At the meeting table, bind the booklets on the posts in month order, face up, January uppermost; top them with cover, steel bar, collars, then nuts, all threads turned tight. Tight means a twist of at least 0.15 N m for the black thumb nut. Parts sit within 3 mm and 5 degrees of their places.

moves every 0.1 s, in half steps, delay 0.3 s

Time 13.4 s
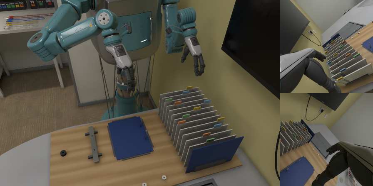C541 R490623412500600500545500411096t515488623i521606624m504606625e411603438 L563637456500600500455500589096t515512623i521394624m504394625e553645522

hold
R500494500 L500494500
R500480500e506498505 L500480500e493482501
R498464501e511488511 L500464500e490462503
R500450503e511476511 L498450501e490450503
R498444501e515470509 L498444501e493448498
R502450499e513470507 L500448500e493450498
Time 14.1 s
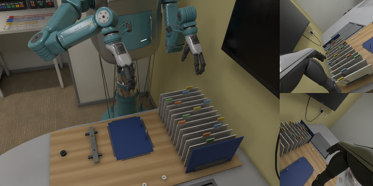C541 R490620412500600500545500411096t515488623i521606624m504606625e412603438 L563634456500600500455500589096t515512623i521394624m504394625e553644522

R502458499e509470508 L502458499e492456503
R500460500e509470508 L500460500e494456505
R500460500e509472511 L500460500e494456505
R500470500e507478512 L500470500e491460512
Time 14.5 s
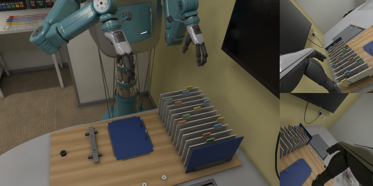C541 R490609412500600500545500411096t515488623i521606624m504606625e415597440 L563623457500600500455500589096t515512623i521394624m504394625e551633521

R502488499e506494511 L502488499e491478512
Re505504506
hold
hold
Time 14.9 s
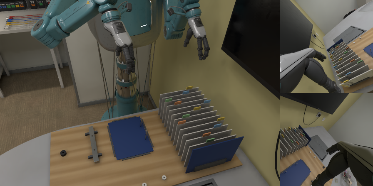C541 R490602412500600500545500411096t515488623i521606624m504606625e416591443 L563616456500600500455500589096t515512623i521394624m504394625e549623523

hold
hold
B498492500
B494477500
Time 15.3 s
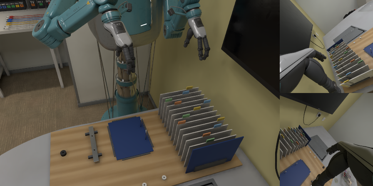C541 R490602412500600500545500411096t515488623i521606624m504606625e417592443 L563616456500600500455500589096t515512623i521394624m504394625e549623524

B491463500
B489456500
B490458500
B492469500
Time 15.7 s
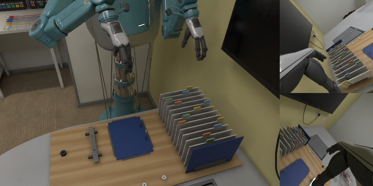C541 R485602411500600500545500411096t515488623i521606624m504606625e413592443 L558616455499600500455500589096t515512623i521394624m504394625e545623523

B497486500
hold
hold
L503500500
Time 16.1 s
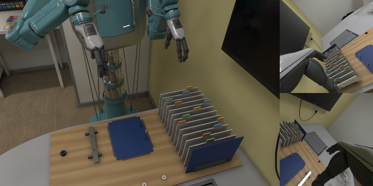C541 R467602407501600500545500411096t515488623i521606624m504606625e396592439 L540616451500600500455500589096t515512623i521394624m504394625e527623519

hold
hold
hold
hold
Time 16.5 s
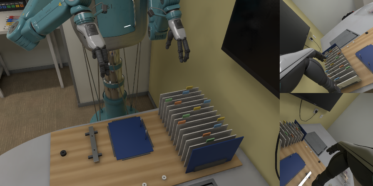C541 R469602407500600500545500411096t515488623i521606624m504606625e395592438 L541616451500600500455500589096t515512623i521394624m504394625e527623519

L500502500
L499510506503500500500
L504526515505498504500
L509544528508496504500
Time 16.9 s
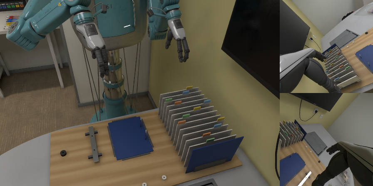C541 R469602407500600500545500411096t515488623i521606624m504606625e395592438 L541616451500600500455500589096t515512623i521394624m504394625e527623518

L512564541514494505500
L510580555518492507500e502530562
L509594571522490508500e500532576
L510604588525490509500e497532591
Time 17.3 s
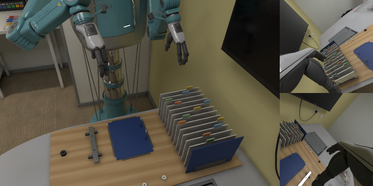C541 R468602407500600500545500411096t515488623i521606624m504606625e395592438 L542623456498600505454495588096t515512623i521394624m504394625e527625522

L507610604526490508500e494528603
L503610619530490507500e493522612
L500606634533490507500e492512620
L496598645533490507500e491502626
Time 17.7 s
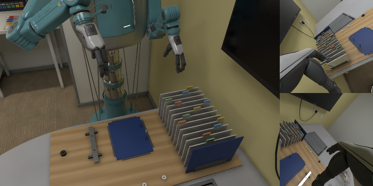C541 R468602407500600500545500411096t515488623i521606624m504606625e395592438 L544643472491598520449478583096t515512623i521394624m504394625e526631538

L491588656533492507500e491492629
L487574659535494506500e491480626
L485560661535494506500e493468622
L484546656534496504500e494460613
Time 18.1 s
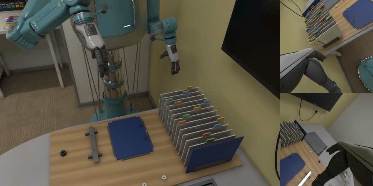C541 R468602407500600500545500411096t515488623i521606624m504606625e395592438 L543662498485591539445460573096t515512623i521394624m504394625e524634563

L484534649531496504500e497454604
L482520637528498504500e500450591
L484510623526500505500e503448579
L486504607524500504500e502452564
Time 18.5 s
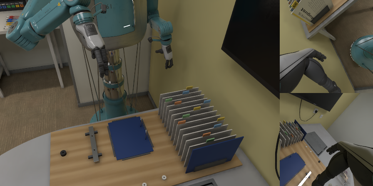C541 R468602407500600500545500411096t515488623i521606624m504606625e395592438 L539676536479577561444440557096t515512623i521394624m504394625e523628589

L487498588520500503500e502458552
L489496571516502501500e503464540
L492496552511502501500e505472529
L496496531507500502500
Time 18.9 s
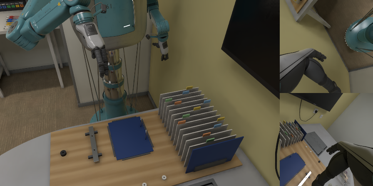C541 R468602407500600500545500411096t515488623i521606624m504606625e395592438 L536677562477564573446429545096t515512623i521394624m504394625e523617606

L498498514
hold
hold
hold
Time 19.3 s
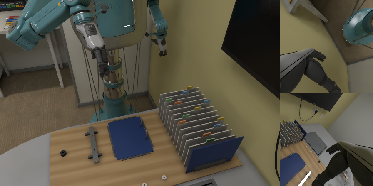C541 R468602407500600500545500411096t515488623i521606624m504606625e395592438 L535676572476559577447426540096t515512623i521394624m504394625e523611613

B503501506
B509503518
B517506534
B524509549
B529511561
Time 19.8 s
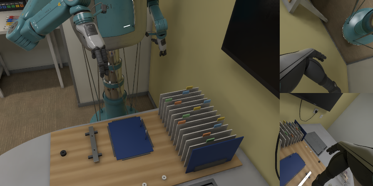C541 R469602407500600500545500411096t515488623i521606624m504606625e396592438 L535676572476559577446426540096t515512623i521394624m504394625e523611614

L502500499 B533512567
B534512569
B532512567
B529511561
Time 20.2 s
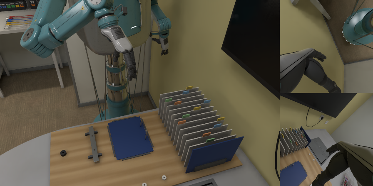C541 R495602402500600500557500418096t515488623i521606624m504606625e418592423 L537676575466559573442426532096t515512623i521394624m504394625e520611614

B524509550
B517506537
B510503521
hold
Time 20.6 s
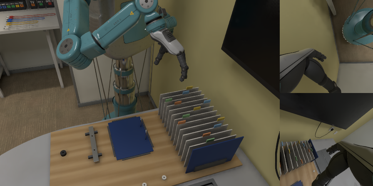C541 R533602402500600500572500431096t515488623i521606624m504606625e454592407 L540676579452559565436426520096t515512623i521394624m504394625e515611615

hold
hold
hold
hold
